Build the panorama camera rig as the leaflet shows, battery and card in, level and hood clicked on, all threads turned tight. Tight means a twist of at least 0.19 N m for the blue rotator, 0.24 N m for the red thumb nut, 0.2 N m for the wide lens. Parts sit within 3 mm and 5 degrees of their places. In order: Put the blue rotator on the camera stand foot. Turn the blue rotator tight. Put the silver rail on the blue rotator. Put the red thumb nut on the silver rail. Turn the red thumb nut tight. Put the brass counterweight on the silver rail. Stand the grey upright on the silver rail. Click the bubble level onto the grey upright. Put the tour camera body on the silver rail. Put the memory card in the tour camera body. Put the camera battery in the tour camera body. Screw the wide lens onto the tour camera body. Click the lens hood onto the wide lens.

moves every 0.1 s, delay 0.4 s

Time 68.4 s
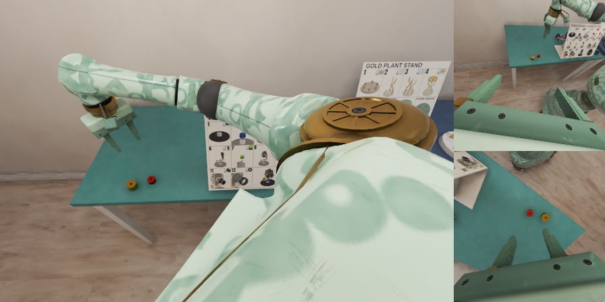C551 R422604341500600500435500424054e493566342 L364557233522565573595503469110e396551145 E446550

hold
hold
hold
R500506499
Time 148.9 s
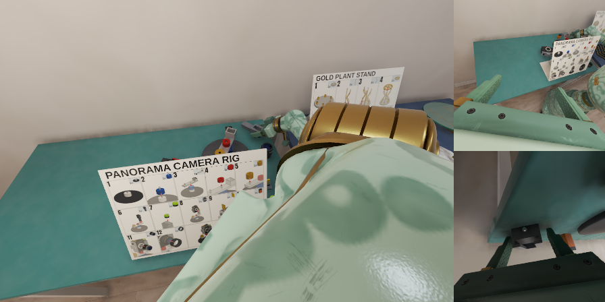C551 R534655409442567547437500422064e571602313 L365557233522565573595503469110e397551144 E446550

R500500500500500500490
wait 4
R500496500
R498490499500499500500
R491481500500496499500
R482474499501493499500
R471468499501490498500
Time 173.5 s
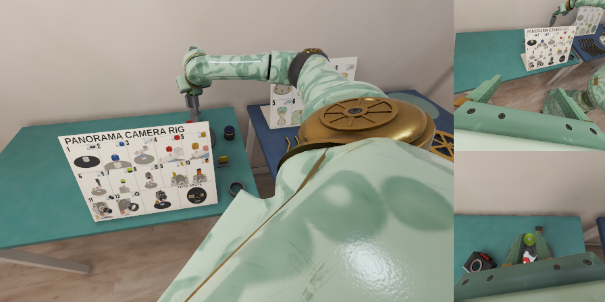C551 R462600410470572563591501542022e548555356 L365557232522565573595503469110e397551144 E446550

R501499500
hold
hold
hold
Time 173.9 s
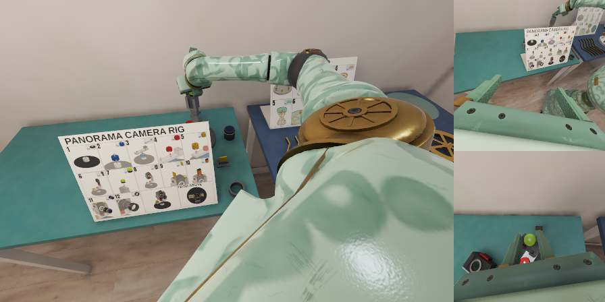C551 R462601410470572563591501541037e548555356 L365557232522565573595503469110e397551144 E446550

R501496497
R502491495500501500500
R502485491500504500500
R502482487498508501500
R499482483497514503500
R497484480495520504518
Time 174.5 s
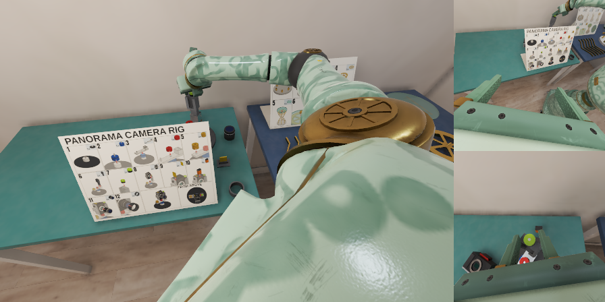C551 R462600409470572563591501541037e549554356 L365557232522565573595503469110e397551144 E446550

R494488478494525505500
R493490477494528505528
R493491476494529505500
R493491476494529505517
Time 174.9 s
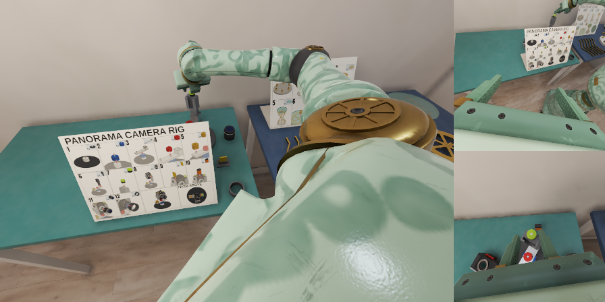C551 R462593404478573565596505528037e545553357 L365556233522565573595503469110e397551144 E446550

R493492476493529505500e465491500
R493492476493529505518e466487499
R493492476494527504500e471483499
R494493478495524504500e474484498
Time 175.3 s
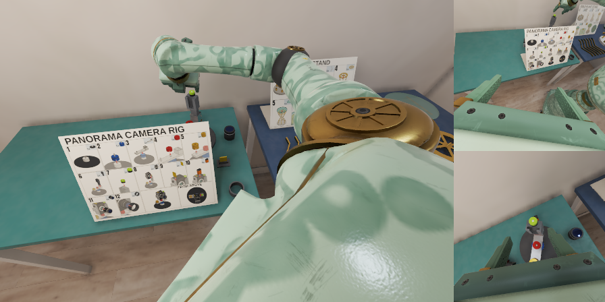C551 R460589394497578562598514488086e532554358 L365557233522565573595503469110e397551144 E446550

R495494485496518503500
R497496490497512502500
hold
R500499498
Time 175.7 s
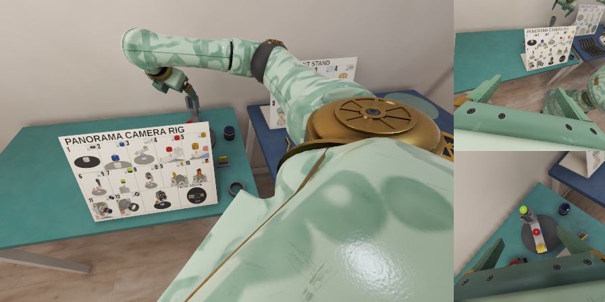C551 R457586384514584553585517451108e521548357 L365557233522565573595503469110e397551144 E446550

hold
hold
hold
B501500500
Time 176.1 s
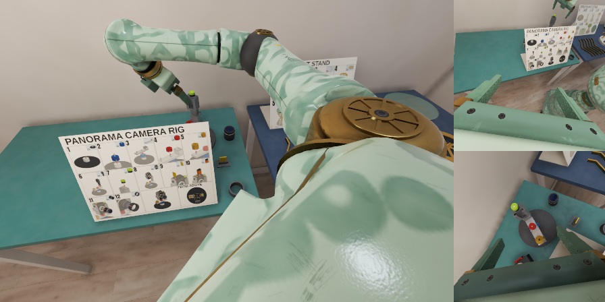C551 R456585380519586547577517438108e518546357 L365557233522565573595503469110e397551144 E446550

B504501500
B507501500
B510502500
B513503499
B516503499
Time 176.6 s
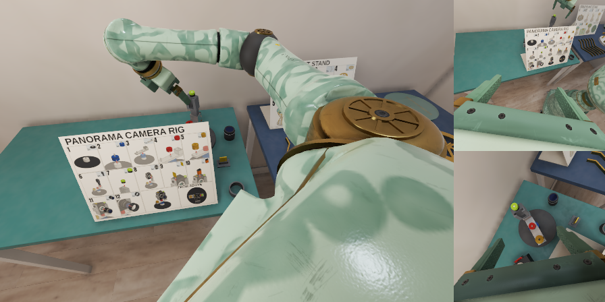C551 R456585380519586547577517438108e517545357 L365557233522565573595503469110e396551144 E446550

B518503499
B520504500
B522505499
B524505499
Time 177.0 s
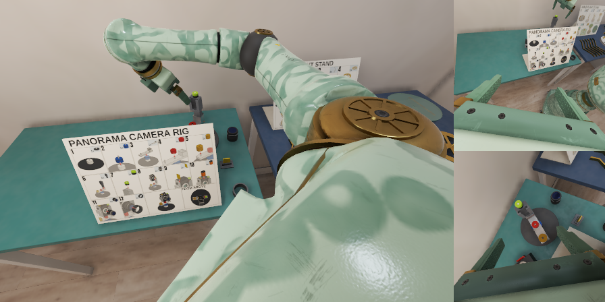C551 R456585380519586547577517438108e517545357 L365557233522565573595503469110e397551144 E446550

B526505499
B527505499
B528505499
B529505499
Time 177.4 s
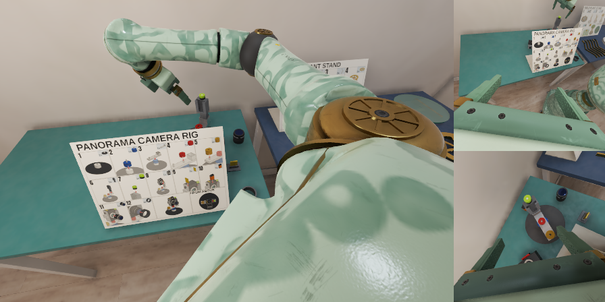C551 R456585380519586547577517438108e517545357 L365557233522565573595503469110e397551144 E446550

B529506499
B529506499
B529506499
B528505499
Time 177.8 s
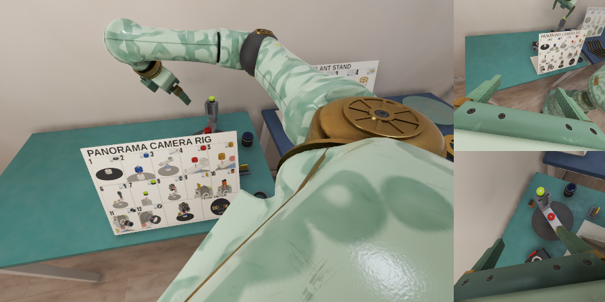C551 R456585380519586547577517438108e517545357 L365557233522565573595503469110e397551144 E446550

R501500500 B527505499
B526505499
B525505499
B523505500
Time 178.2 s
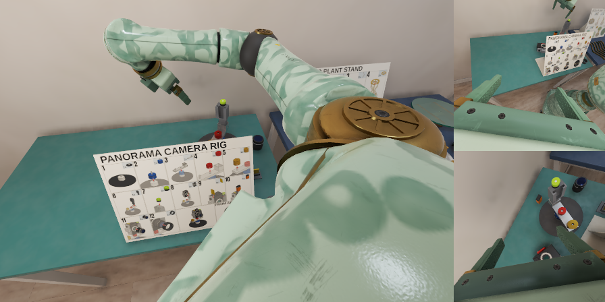C551 R456585380519586547577517438108e518545357 L365557233522565573595503469110e397551144 E446550

B521504500
B519503499
B516503499
B513503500
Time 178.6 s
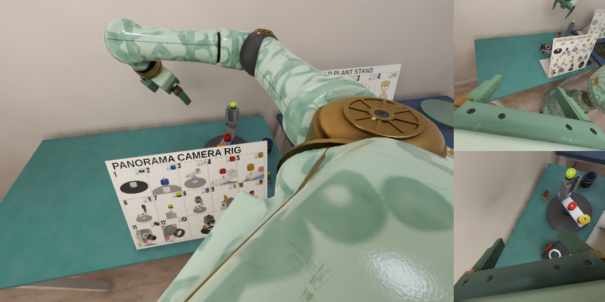C551 R456585380519586547577517438108e518545357 L365557233522565573595503469110e397551144 E446550

B511502500
B508502500
B505501500
hold
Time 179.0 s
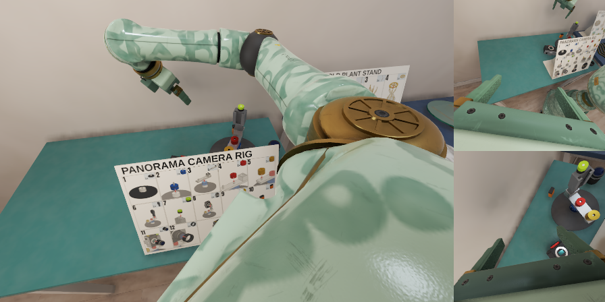C551 R456585380519586547577517438108e518545356 L365557233522565573595503469110e397551144 E446550

hold
R501500499
R499506496499503501500
R498513493498508501500
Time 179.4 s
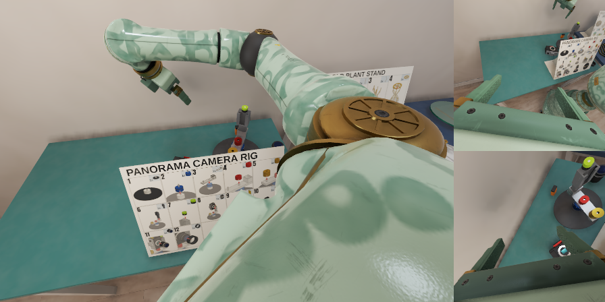C551 R456585380519586547577517438108e518545357 L365557233522565573595503469110e397551144 E446550

R496525487497514502500
R494536481496520504500
R493544476494524505500
R491548473493527506500
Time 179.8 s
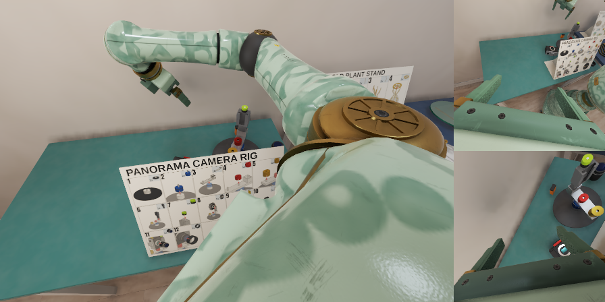C551 R455587379521587545573517434108e516546356 L365557233522565573595503469110e397551144 E446550

R490550472493528506500
R490550472494528506500
R490550472494528506500
R490550472494528506500
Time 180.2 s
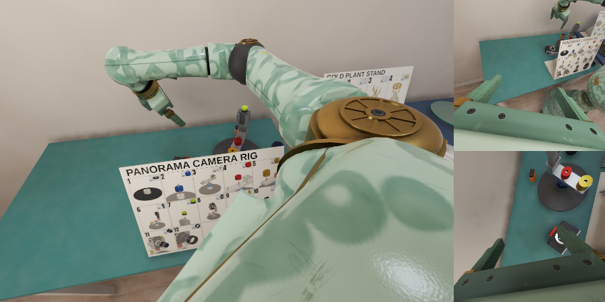C551 R452605370528591529546514412108e509551354 L365557233522565573595503469110e397551144 E446550

R490546474494526506500
R491540477494522505500
R493529483496516504500
R496519489497511503500
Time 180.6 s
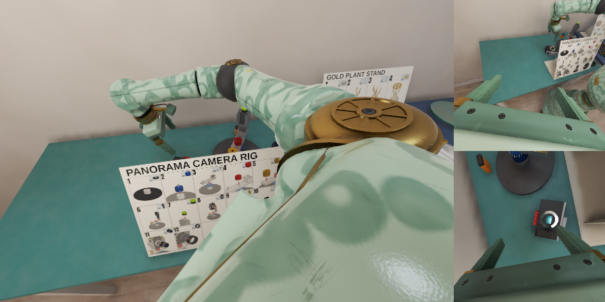C551 R448626358529595509506507400108e503561349 L365557233522565573595503469110e397551144 E446550

R498509495
hold
R500499500500500501500
hold
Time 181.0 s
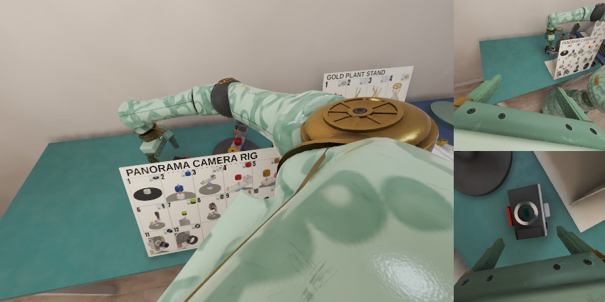C551 R444639351525597495480501402108e501568346 L365557233522565573595503469110e397551144 E446550

hold
hold
hold
R501505499
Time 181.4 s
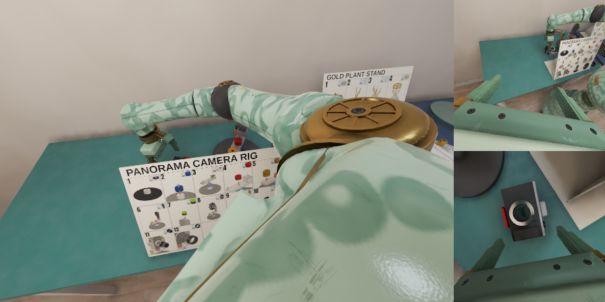C551 R444640351524597495478500402108e501569346 L365557233522565573595503469110e397551144 E446550

R502511499
R504519499
R505524499
R505524498
R504521499
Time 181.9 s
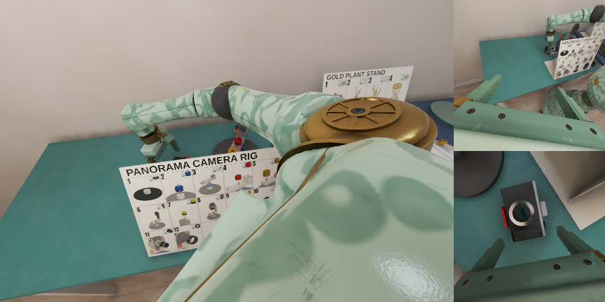C551 R444642350524597495479500402108e501570345 L365557233522565573595503469110e397551144 E446550

R503515499500500501500
R503510499
R502505500
hold
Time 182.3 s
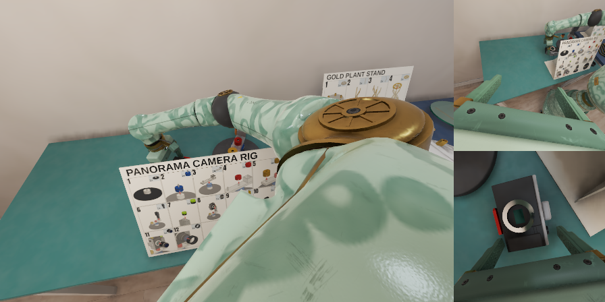C551 R446652350524597494478500402108e501575343 L365557233522565573595503469110e397551144 E446550

hold
R500499499500500500460
R500499500500500500460
R500499500500500500460
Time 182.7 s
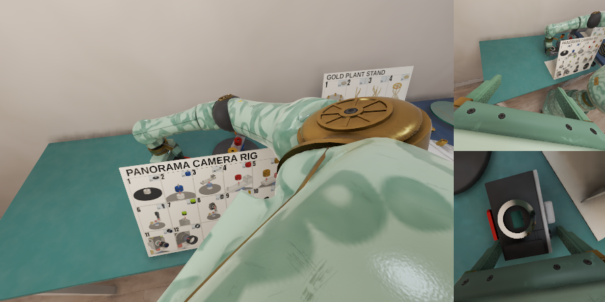C551 R447655350523597494478499402108e501576342 L365557233522565573595503469110e397551144 E446550

R500499500500500500490
R500499500500500500490
R500499500500500500490
hold
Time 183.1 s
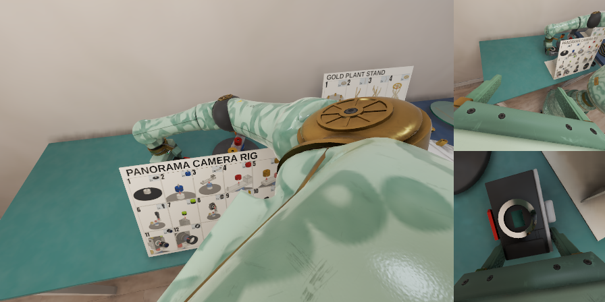C551 R447655350523597494478500402082e501576342 L365557233522565573595503469110e397551144 E446550

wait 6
R500499500
hold
hold
R500494499
R499488498
R494477496500498501500
R489466492499496501500
R483456487499494502500
R478453482499492502500
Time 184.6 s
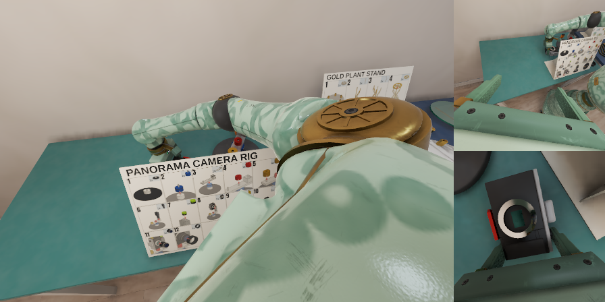C551 R446653350522597495478500402082e502575343 L365557233522565573595503469110e397551144 E446550

R475451479498490503500
R474450477496490504500
R475450476494489506500
R476450475491489508500
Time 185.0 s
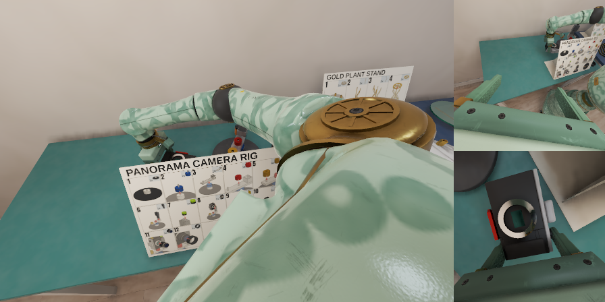C551 R440637345520598496487498401082e500568345 L365557233522565573595503469110e397551144 E446550

R479452477489489509500
R482454480487489510500
R487457485485491511500
R491461491484493512500
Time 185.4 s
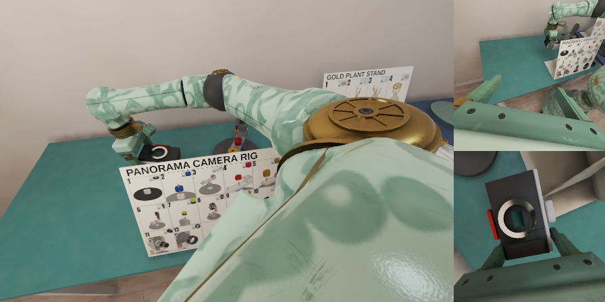C551 R430617335512599490503490401082e496560346 L365557233522565573595503469110e397551144 E446550

R496466497484495513500
R499471502485496514500
R504475506486498515500
R507479509486500515500
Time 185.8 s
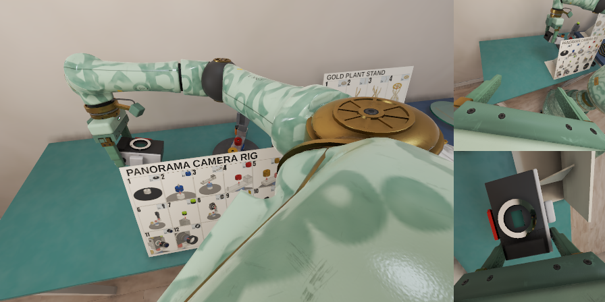C551 R424599328498596471519472406082e497556348 L365557233522565573595503469110e397551144 E446550

R511483512487502515500
R513486514489504515500
R517488516490505516500
R520491517491506516500
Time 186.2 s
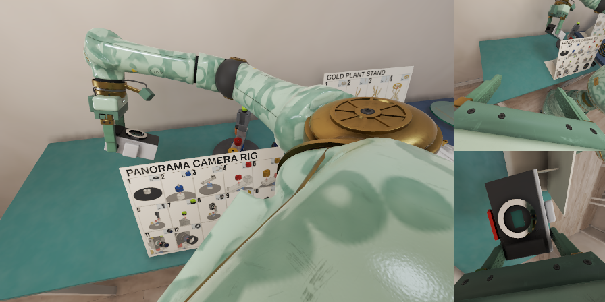C551 R425589331479585452530459414082e507558352 L365557233522565573595503469110e397551144 E446550

R523494518492508516500
R525495518493509515500
R527496519495510515500e551511495
R529498518497511515500
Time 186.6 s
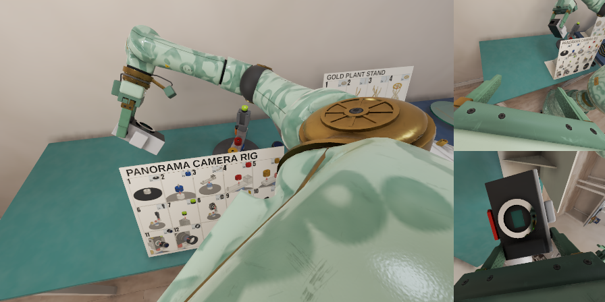C551 R431584337457570442535454419082e524564354 L365557233522565573595503469110e397551144 E446550

R532500518498512515500
R534500517498512514500
R532500515500512512500
R529501513501511510500e545473490
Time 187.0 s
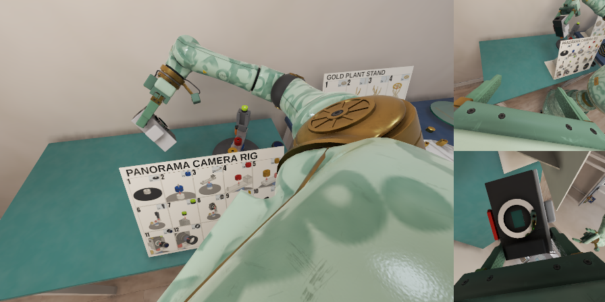C551 R442583345434553446533456417082e546569353 L365557233522565573595503469110e397551144 E446550

R526501510502510508500e537469491
R522501508502509506500e529473491
R519501504502507504500e523487489
R518501503502507504500e521504485
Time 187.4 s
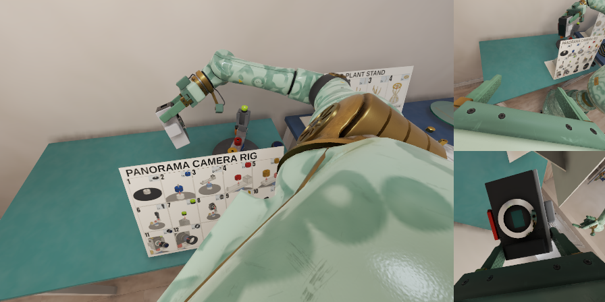C551 R455584352417539459526461411082e568562348 L365557233522565573595503469110e397551144 E446550

R519500505503508504500e522518479
R526500508504511506500
R535499511506514507500
R542500510508517506500
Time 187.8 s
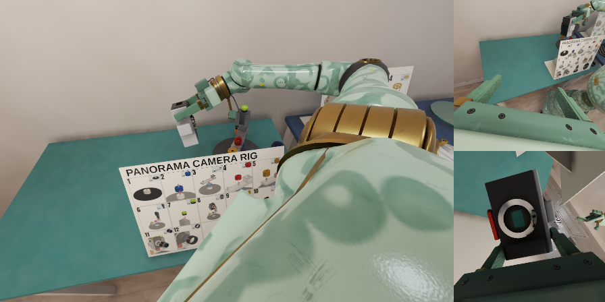C551 R463585355410533471518466408082e579556343 L365557233522565573595503469110e397551144 E446550

R542500508510517504500
R541499505511517502500
R541498503512517501500
R539498502511516500500e515517444
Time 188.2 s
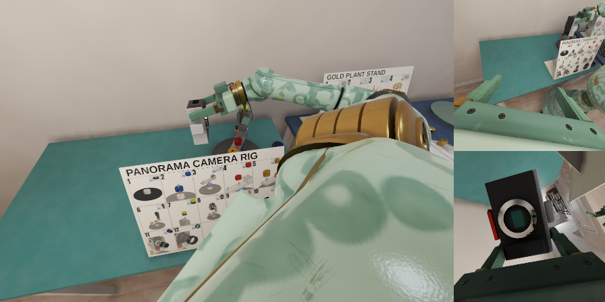C551 R477585359404528492501475403082e591569326 L365557233522565573595503469110e397551144 E446550

R535498502510514500500e505525446
R526498502508511500500e499522459
R516499501505507500500
R507499500
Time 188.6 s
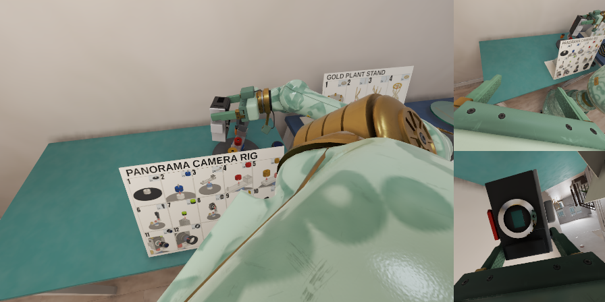C551 R494585361405526520478492403082e601574304 L365557233522565573595503469110e397551144 E446550

R502499500501501501500
hold
hold
hold
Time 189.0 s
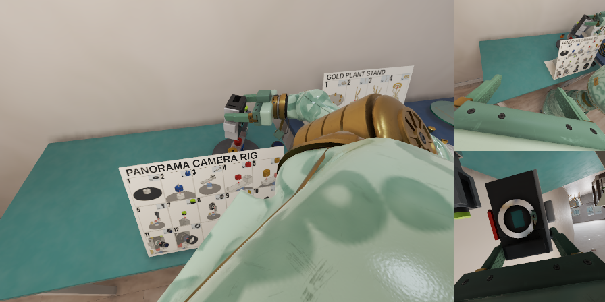C551 R502585362408524532467500406082e602579292 L365557233522565573595503469110e397551144 E446550

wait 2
R505500508
R509501516500501500500
R509502518
R507501514
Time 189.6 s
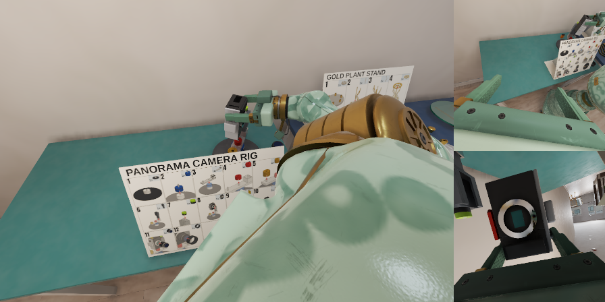C551 R502585362408524533467500406082e601580291 L365557232522565573595503469110e397551144 E446550

R505501509500501500500
R504501505
R502503503
R501505501
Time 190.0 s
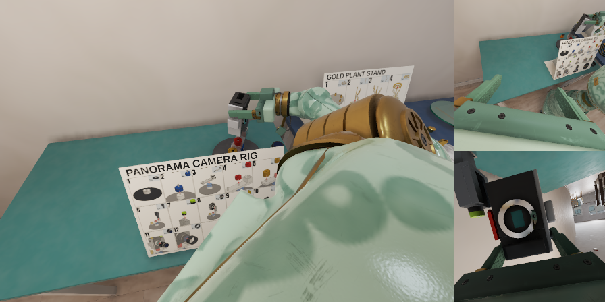C551 R505586368409524533466500406082e600581294 L365557232522565573595503469110e397551144 E446550

R500506500
R500506499
R500505499
R501505499
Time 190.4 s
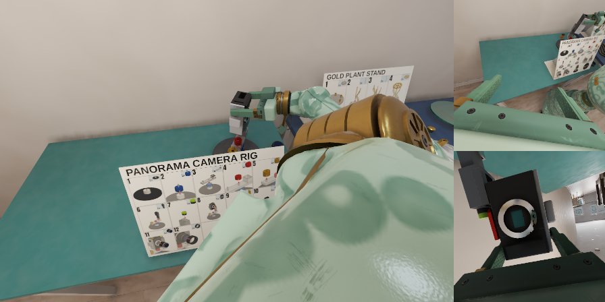C551 R506588370409524534465500406082e600582294 L365557232522565573595503469110e397551144 E446550

hold
hold
hold
R500502499
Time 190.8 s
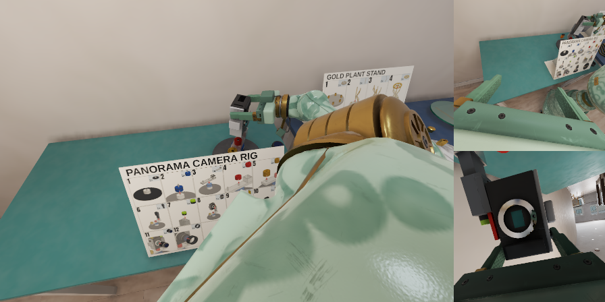C551 R506591370409524534465500406082e599584293 L365557232522565573595503469110e397551144 E446550

R500505499
R500510500
R500514500
R500517499
R500516499
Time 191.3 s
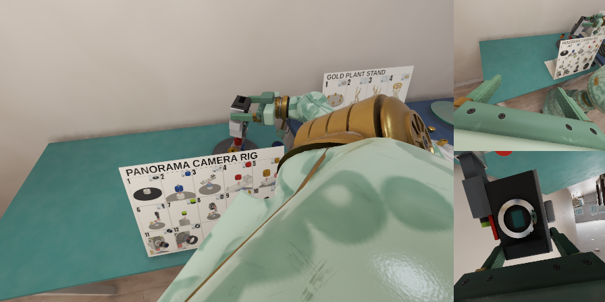C551 R506592370409524534465500406082e598585292 L365557232522565573595503469110e397551144 E446550

R500512499
R500508500
R500503499
R500501499500500500510
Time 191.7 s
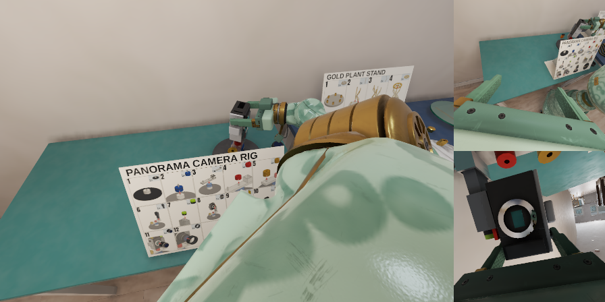C551 R506598370409524534465500406082e596589290 L365557232522565573595503469110e397551144 E446550

R500500499500500501506
hold
R501501500499500500500
hold
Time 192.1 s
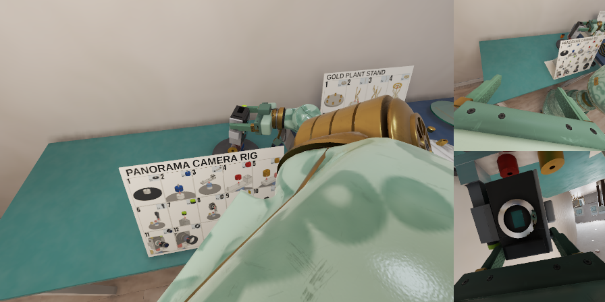C551 R506601370409524534465500406082e595590290 L365557233522565573595503469110e397551144 E446550

hold
hold
R504499499
R508498497
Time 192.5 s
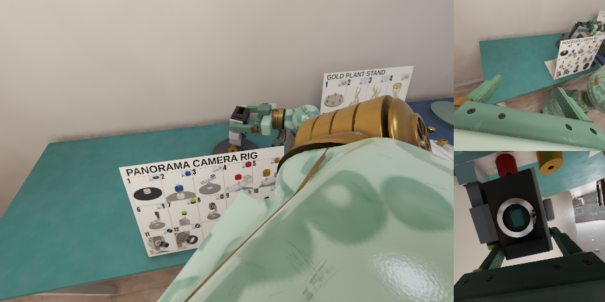C551 R506601370409523534465500406087e595590290 L365557233522565573595503469110e397551144 E446550

R516496495
R522493493
R526490491
R526487490
R523484491498501499500
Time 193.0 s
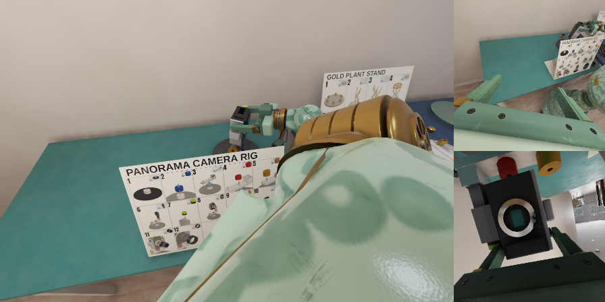C551 R508601369409524534465499406087e596589287 L365557233522565573595503469110e397551144 E446550

R520481492494502498500e508486491
R519482493488503496500e509485494
R520487494483505494485e511481497
R522493493478507492500e513476500
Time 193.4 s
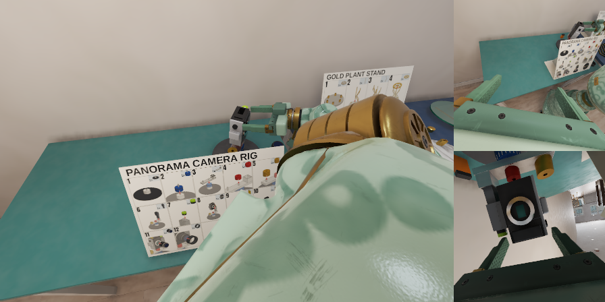C551 R518597365409524534465499407088e599585280 L365557233522565573595503469110e397551144 E446550

R524498492476507491479e513475501
R525500491475508491500e512474502
R525500491474508491485e511475504
R525501490474509491500e508478507
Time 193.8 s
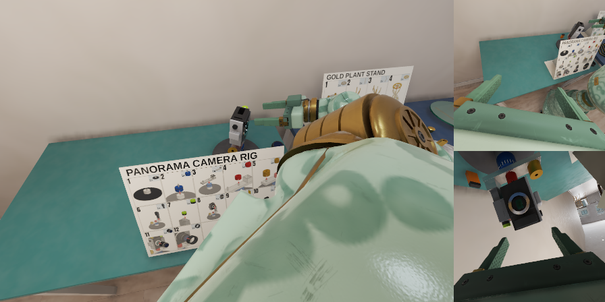C551 R527590362413537533459484410072e604577278 L365557233522565573595503469110e397551144 E446550

R525502490474510491486e506482508
R525503489474511490500e505486507
R525504489473513490500e504488508
R524506489473515489500e502493510
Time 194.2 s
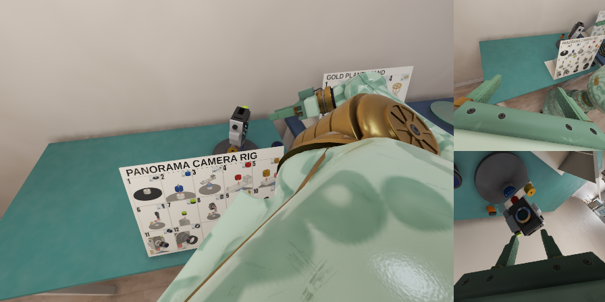C551 R537591359423559525446460426044e608567279 L365557233522565573595503469110e397551144 E446550

R523507488474516489500e501495509
R521509487474518489500e500498509
R520512487474520488500e500498509
R518515487475523487500e500499507
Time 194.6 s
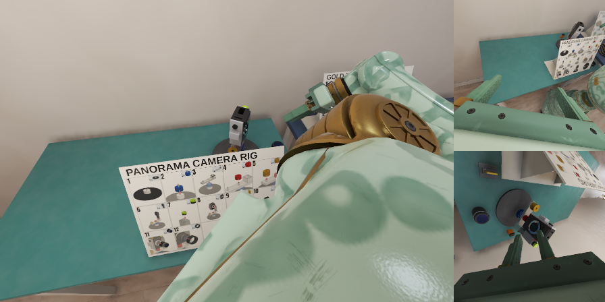C551 R548592354435576511429446456030e610562282 L365557233522565573595503469110e397551144 E446550

R516519486475526487500e499501506
R511525485476529487500e497509503
R506531485477532487500e494519501
R499538486480536487500e489531497
